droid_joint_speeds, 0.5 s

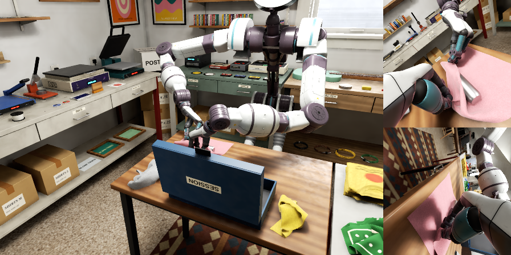R joints 55 79 -66 123 58 -11 -56, 579 -286 831, 72 0 -69, 0 100 0, 0, tips 21 46 154, 31 63 155, 6 58 153. L joints 73 11 -58 79 73 -75 -49, 684 -173 821, 1 0 -100, 18 98 0, 0, tips 22 -54 152, 30 -66 155, 6 -62 155. Torso joints 475. Base. Camera 1655 294 1456, -80 -42 -42, -45 89 -2

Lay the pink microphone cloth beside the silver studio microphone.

[0.00, 0.00, 0.00, 0.00, 0.00, 0.00, 0.00, 1.00, 0.000, 0.000, 0.000, 0.000, 0.000, 0.000, 0.000, 0.000, 0.000, -0.01, 0.07, 0.01, 0.17, -0.08, 0.02, 0.11, 1.00, 0.000, 0.000, 0.000, 0.000, 0.000, 0.000, 0.000, 0.000, 0.000, 0.000, 0.000, 0.000, 0.000]
